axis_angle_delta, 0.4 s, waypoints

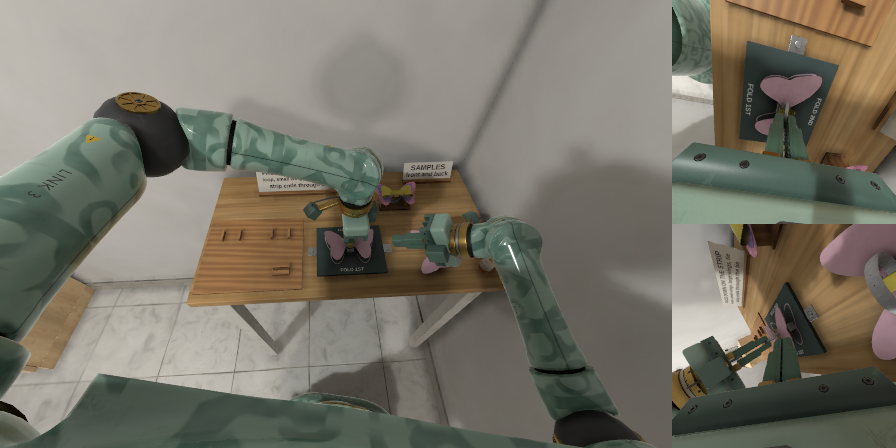R 472 -94 73, 27 78 -57, -20 -53 -82, 0. L 478 15 64, 7 1 -100, 98 17 7, 4. Base. Head 7 53. Camera 140 9 559, 60 7 -80, 12 -99 0

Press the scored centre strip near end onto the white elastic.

right position: 0.0 0.0 0.0; rotation: -0.12 -0.02 -0.99 0.1; gripper: 0.5
left position: 0.0 0.0 0.1; gripper: 6.2
base: 0.0 0.0 0.0
head: -0.1 0.0
